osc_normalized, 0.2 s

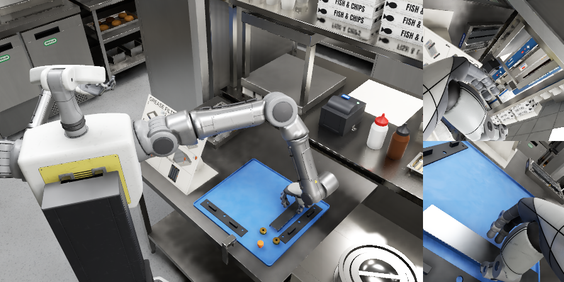R 33 -710 902, 0 0 -100, 86 51 0, 40, tips 14 22 134, 25 79 135, 7 79 135, -11 43 71. L 700 -57 1255, -7 -78 62, 2 63 78, 50, tips 13 -17 134, 26 -84 135, 7 -84 135, -11 -44 71. Base. Camera -872 -223 2113, 75 -14 -65, -22 -97 -5

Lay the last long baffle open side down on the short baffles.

[-0.006, -0.002, -0.009, 0.000, 0.000, 0.000, 0.08, -0.006, -0.027, -0.001, 0.000, 0.027, 0.000, 0.000, 0.030, 0.000, 0.000, 0.000, 0.000, 0.000, 0.000, 0.000, 0.000, 0.000, 0.000, 0.03, 0.000, 0.000, 0.000, 0.000, 0.000, 0.000, 0.000, 0.000, 0.000, 0.000, 0.000, 0.000, 0.000, 0.000, 0.000]
